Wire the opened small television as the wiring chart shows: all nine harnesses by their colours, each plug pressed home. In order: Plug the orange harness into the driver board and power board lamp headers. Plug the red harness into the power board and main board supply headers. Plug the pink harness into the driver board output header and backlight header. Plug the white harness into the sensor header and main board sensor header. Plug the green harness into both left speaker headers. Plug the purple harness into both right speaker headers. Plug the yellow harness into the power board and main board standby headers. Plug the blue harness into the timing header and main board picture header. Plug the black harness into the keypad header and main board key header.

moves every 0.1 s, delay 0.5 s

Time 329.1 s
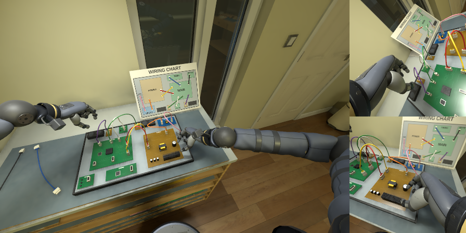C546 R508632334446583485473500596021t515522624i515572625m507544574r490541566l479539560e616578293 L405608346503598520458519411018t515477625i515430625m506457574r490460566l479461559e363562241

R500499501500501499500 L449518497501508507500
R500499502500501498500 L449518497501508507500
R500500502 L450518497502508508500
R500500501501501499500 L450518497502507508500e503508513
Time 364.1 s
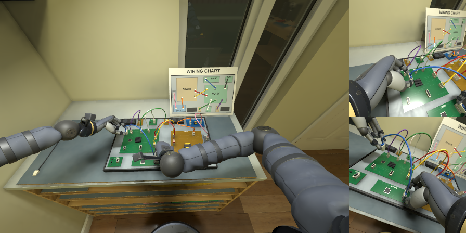C546 R480639322467594503501497600007t516531624i517561625m506545563r490543556l478542551e575592313 L440626350565576502503500400008t515469625i515436626m507456566r490458559l478459553e369565261

R501508500500500499500e500500500
R502508502495500499500e502497501
R502508501499500499500
R501508500504501500500
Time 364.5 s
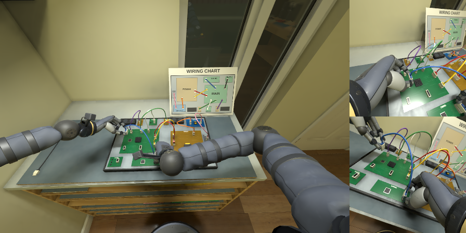C546 R480640322467595502502499600007t516531624i516561625m506545562r490543556l478542551e574592313 L441626350565576502503500400008t515469625i515436626m507456566r490458559l478459553e369565261

R501509500502501499500
R501509501498500499500
R501509502497500499500
hold
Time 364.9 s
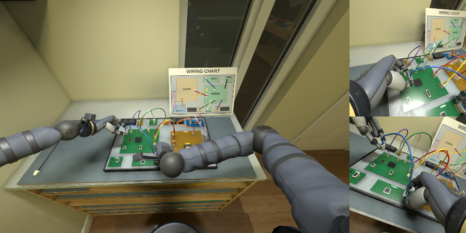C546 R480640322468595503501497600007t516531624i516561625m506545562r490543556l478542551e575592313 L440626350565576502503500400008t515469625i515436626m507456566r490458559l478459553e369565261

hold
hold
R501510501
R501511500503501499500
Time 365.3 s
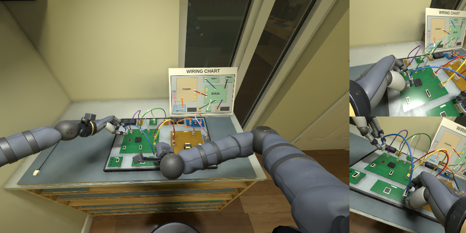C546 R480640322467594504501496600007t516531624i516561625m506545562r490543556l478542551e575592313 L440626351565576502503500400008t515469625i515436626m507456566r490458559l478459553e369565262

R501511499506501499500t503535484i506466482
R501509500501500499500
R502509501495500499500
R502509501498500499500
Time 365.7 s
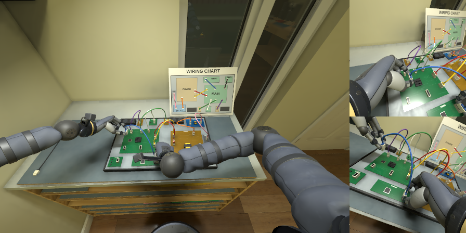C546 R480640322467594504501496600007t516531624i516561625m506545562r490543556l478542551e575592313 L440626351565576502503500400008t515469625i515436626m507456566r490458559l478459553e369565262

R501510500504501499500e496503499
R501510500502501499500
R501510501498500499500
R501510501497500499500
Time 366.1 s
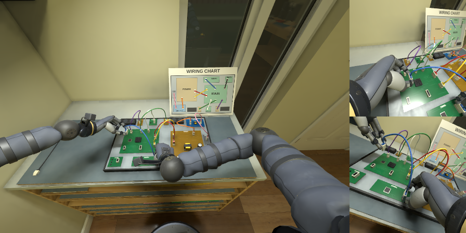C546 R480641322467594506501494600007t517531624i516561625m506545562r490543556l478542551e575593313 L440626351565576502503500400008t515469625i515436626m507456566r490458559l478459553e369565262

hold
hold
R501505500t501519494i502481493
R500501500t501500500i500499500
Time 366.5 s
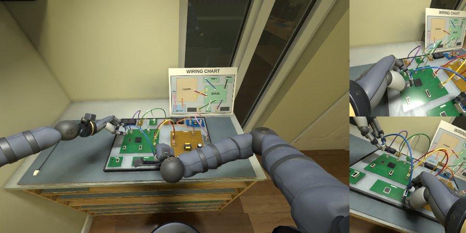C546 R480641322467594508501492600007t517531624i516561625m506545562r490543556l478542551e574593313 L440626351565576502503500400008t515469625i515436626m507456566r490458559l478459553e369565262

R500501500t500498500i500501500
R501500500t500498500i501502500
R504496499t500497500i500503500 L501500499
R507491500t500494500i500507500m500500502r500499502l500499501 L502501498500500501500
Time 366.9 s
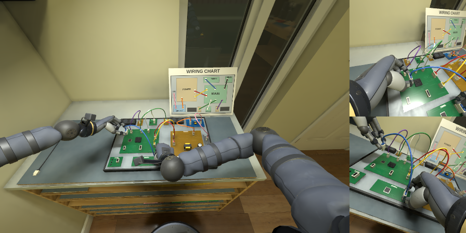C546 R480641322467594507501493600007t516531624i515562625m506545562r490543556l478542551e574593313 L441626350565576502503500400008t515469625i515436626m507456566r490458559l478459553e369565261

R514487502t499495500m500499506r500498506l501497503 L507503495499500503500
R522486506i499504500r500499505l500499504e522486500 L512506492497500504500
R530488511m500500506r500499503l501499503e533483497 L518509488496499506500
R536491516499499501500m500500506r500500502l501500505e542482491 L521512485495499507500
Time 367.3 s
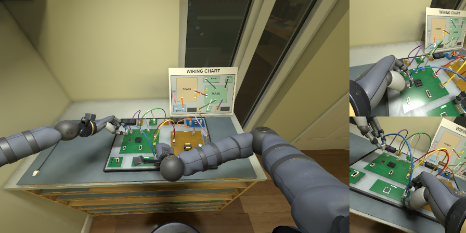C546 R481640321468594506501494600012t517528624i516565626m506545562r490543556l478542551e575592312 L441626350565576502503500400008t515469625i515436626m507456566r490458559l478459553e369565261

R539495521497498503500m500500502r500500502e550481484 L522512485495499508500
R539498525496498504500m500500502r500500502l500500504e550479480 L521511485495499508500
R535500526497498503500m500500502r500500502l500500502e541480481 L518509487495499506500
R529501525497498502500t499500500r500500502 L515508490496500505500
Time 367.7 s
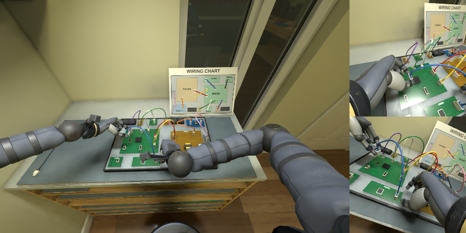C546 R490635324468594507502494600019t516523624i515570625m506544569r490541561l478540555e584587312 L445629347561579499503496400008t515469625i515436626m507456566r490458559l478459553e370565263

R519501519r500500502 L510506493498500504500
R511500512499499500500 L505504496499500502500
R505500506 L502502498499500501500
hold
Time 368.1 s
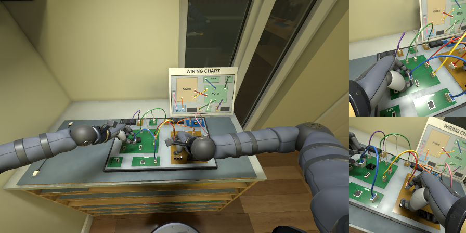C546 R507634335463593501498498600019t516523624i515571626m506543573r490541564l478539559e604579304 L454635340551586493506489401008t515469625i515436626m507456566r490458559l478459553e372568267

hold
hold
hold
Lt500492498m499500501l500500501
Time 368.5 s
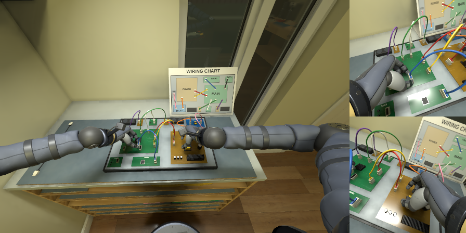C546 R512634340463593499497500600019t515523624i515571626m506543574r490541566l479539560e609575301 L456636338549587492506487401008t515469625i515436626m507456566r490458559l478459553e374569269

R499501499
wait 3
L501504499501501502500
L502508498502502503500
L502507498501502502500
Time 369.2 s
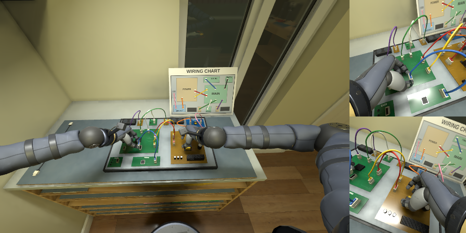C546 R511634339463593499497500600019t515523624i515571626m506543574r490541566l479539560e609576301 L457636338549587492506487401008t514469625i515436626m506456567r490458559l478459554e374569269

L501504500501501501500
L501502501
L502502502500499500500t501491497i501508498m500500499
L502502503501498499500t501489497i501509498r500499499l501500499
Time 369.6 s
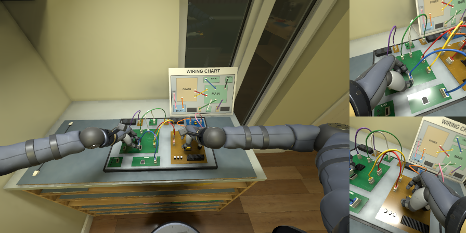C546 R511634340463593499497500600019t515523624i515571626m506543574r490541566l479539560e609576301 L457638338546588492505489401008t514469625i515436626m506456567r490458559l478459554e374570269

L502502502504498497500t501488497i501510498m500500498r500499498l501500498
L500502500506500495500t501487496i502512497m500499498l500499498
L498503499507502493500t501485496i502513496m500499498r500499498
L496503499508502492500i502514496
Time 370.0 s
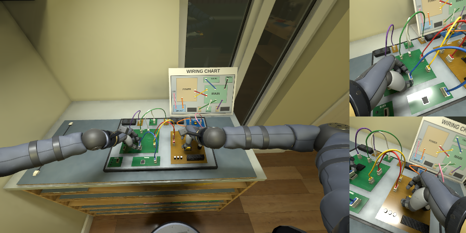C546 R511634340463593499497500600019t515523624i515571626m506543574r490541566l479539560e609576302 L458639339546589493505490401007t514469624i515436626m506456566r490458559l478459554e375571270

L495503498508501492500
L495503497506499495500m500500499
L496503497504498499500l500500499
L498502498502500506500
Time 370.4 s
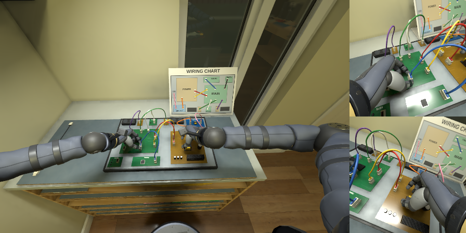C546 R511634340463593499497500600019t515523624i515571626m506543574r490541566l479539560e609576302 L458639339552586499504497400007t515469624i515437626m506455564r490457557l478458552e374573267

L500502499499502512500e502492511
L503501501496500514500
L505501502495498516500
L504501501496499515500
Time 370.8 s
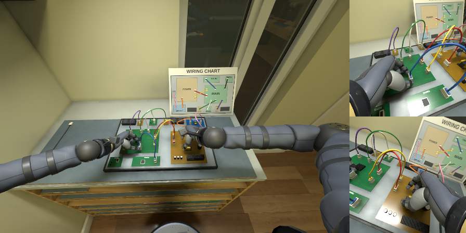C546 R511634340463593499497500600019t515523624i515571626m506543574r490541566l479539560e609576302 L456639338557582508504506400007t515468625i515436626m506455563r490457556l478458551e372577260

L502502500498500513500
L501502500499500508500
hold
L499503499
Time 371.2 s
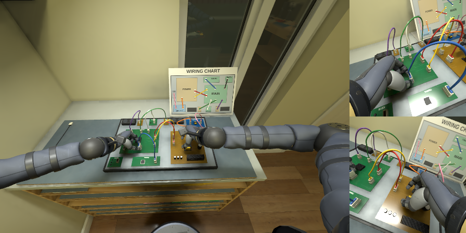C546 R511634340463593499497500600019t515523624i515571626m506543574r490541566l479539560e609576302 L457639338541591504504503400007t515468625i515436626m506455563r490457556l478458551e374574267

hold
L498503500499499501500t499482494i503518494l501500501
L498503499500498501500t501472489i505528488m500500501
L498504499501498500500t502466485i506534484
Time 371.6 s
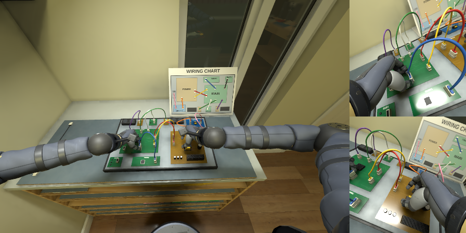C546 R511634340463593499497500600019t515523624i515571626m506543574r490541566l479539560e609576302 L457639338530595503503502400007t515468625i515436626m506455563r490457556l478458551e376574271

L498505499504501500500t503466484
L498505498507504501500i505533484
L498506499503502501500m500500499
L499507500498499500500
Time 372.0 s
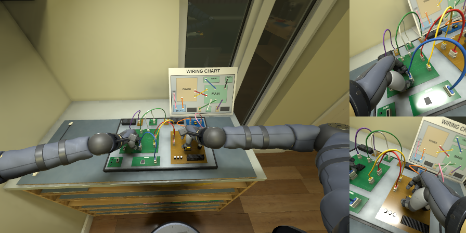C546 R511634340463593499497500600019t515523624i515571626m506543574r490541566l479539560e609576302 L457639338529596503504502400007t515468624i516437626m506455563r490457556l478458551e376574271

L499507501497498500500
hold
hold
hold
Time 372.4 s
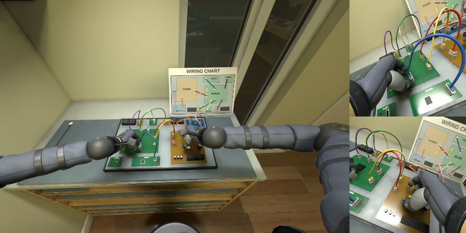C546 R511634340463593499497500600019t515523624i515571626m506543574r490541566l479539560e609576302 L457639338530595508502508400006t515467624i515437626m506455563r490457556l478458551e376576270

L499506500500500501500t503464483i507536482l500500499
L498507500t503464482i507537481
L499507501496499500500
L499508502493499500500e503495508
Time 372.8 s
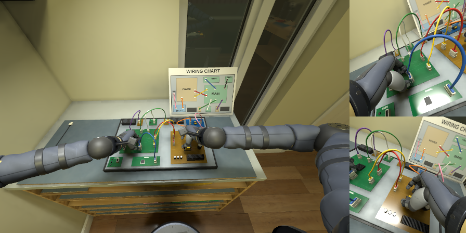C546 R511634340463593499497500600019t515523624i515571626m506543574r490541566l479539560e609576302 L457640338530595507503507400006t515467624i515437626m506455563r490457556l478458551e376576270

L498508501498500501500e501498503
L497509499503500501500
L498509500500500500500
L499509501494500500500
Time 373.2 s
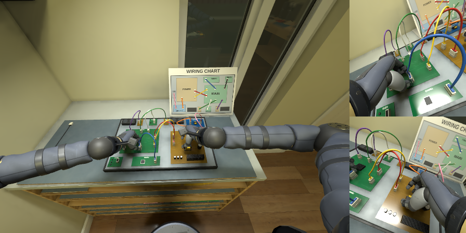C546 R511634340463593499497500600019t515523624i515571626m506543574r490541566l479539560e609576302 L457640338530595506504505400006t515467624i516437626m506455563r490457556l478458551e376575271

L499509501496500501500
L499510500500500501500
hold
L498509499500500500500t505463482
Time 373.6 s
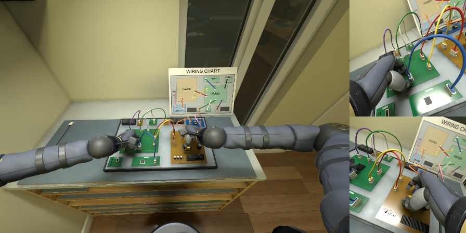C546 R511634340463593499497500600019t515523624i515571626m506543574r490541566l479539560e609576302 L457640338530595506503505400006t515467624i516437626m506455563r490457556l478458550e376575271

hold
hold
Ri500499500 L499503500t503471488i504529487
R500500501t500504500i500495499l500500499 L500501500t501490497i501511497
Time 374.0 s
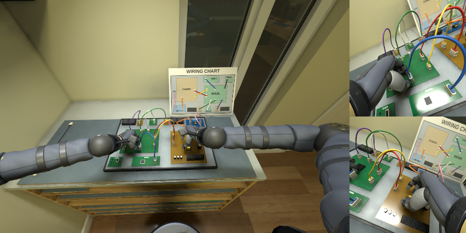C546 R511634340463593499497500600019t515523624i515571626m506543574r490541566l479539560e609576302 L457641338530595504503504400006t515467624i516437626m506455562r490457556l478458550e376575272

R499497501t500502500i500499500l501500500 L500500500t500501500i500499500
R498492499t500503500i500496500 Lt500502500i500498500
R495482497t500499500i500501500 L497496499t500503500i500497500
R491472496 L492491499500499501500t500503500i500497500
R488461495e492481512 L485486499499498501500t500508500i499493499m500501505r500502503l500502504
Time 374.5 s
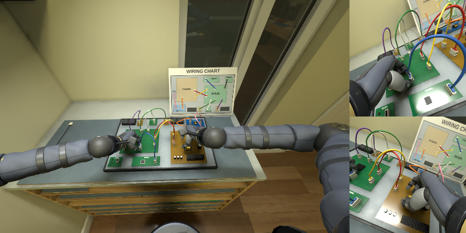C546 R511634340463593499497500600018t515524624i515569625m506543574r490541566l478539559e609576302 L457641338530595505503504400007t515468624i517437626m506455562r490457556l478458550e376575271

R485454494e490478514 L477485497498497502500t500506500i499496499m500502507r500501503l500501503
R482455495500499500500e486478515 L467486495496495504500m500502508r500502506l501502505
R478460496500498500500 L460490494494492505500m500500506r500500504l501501503
R472471498499496500500 L455494492492489507500m500499504r500500504
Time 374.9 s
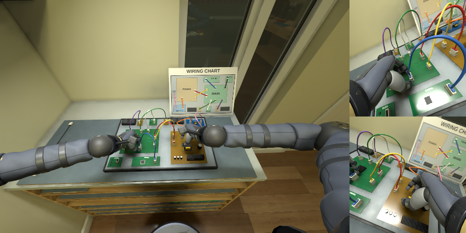C546 R509626339463593499497500600016t515525624i515568625m506543574r490541566l479539560e608573303 L456639337529596504504504400012t515471624i516433626m506455562r490457556l478458550e375573270

R466481500499493500500 L451497491491488508500t500498500i499503500m500499503r500501504l500500504e491486483
R460490503500491501500 L450498491491488509500t500496500i500503500m500500501r500501503e491486483
R456496504500490501500 L450498492490487509500t501492499i501507499m500500498r500500499l501500500e494489487
R455499504500490501500 L451499491490487509500t500499500i500501500m500500501r500500501l501500501
